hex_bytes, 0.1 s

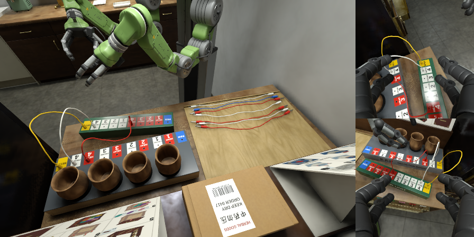R -406 338 670, 21 64 -74, -90 -16 -40, 77, tips 19 -46 147, 18 46 146, -18 46 147, -18 -46 147. L -325 338 523, -78 62 -10, 7 24 97, 76, tips 19 46 147, 18 -46 147, -18 -46 146, -18 46 147. Base. Camera 1544, -3 75 66, 100 4 0

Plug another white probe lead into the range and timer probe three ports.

7F580F80080080080064980080080080080080080080080080080080080980181080080080064D8008008008008008008008008008008008007DC814831
